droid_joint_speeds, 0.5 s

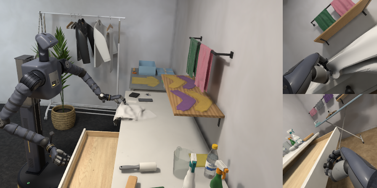R joints -34 23 -10 101 98 43 11, 377 -379 35, 93 15 -34, 16 -99 0, 24, tips 16 31 124, 22 69 125, 4 72 126, -13 65 122, -28 67 109. L joints 16 65 -56 89 -63 -41 138, 568 433 132, 70 12 -70, -69 -11 -71, 0, tips 16 -47 121, 21 -61 127, 5 -57 125, -13 -50 122, -28 -53 109. Torso joints 689. Base. Camera 1025 -1652 1042, -13 93 -35, 99 16 6

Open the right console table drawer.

[-0.07, 0.01, 0.01, 0.02, -0.05, 0.01, 0.07, 0.90, 0.000, 0.000, 0.000, 0.000, 0.000, 0.000, 0.000, 0.000, 0.000, 0.000, 0.000, 0.000, 0.000, 0.000, 0.000, 0.00, 0.00, 0.00, 0.00, 0.00, 0.00, 0.00, 1.00, 0.000, 0.000, 0.000, 0.000, 0.000, 0.000, 0.000, 0.000, 0.000, 0.000, 0.000, 0.000, 0.000, 0.000, 0.000, 0.000, 0.000, 0.000, 0.000]
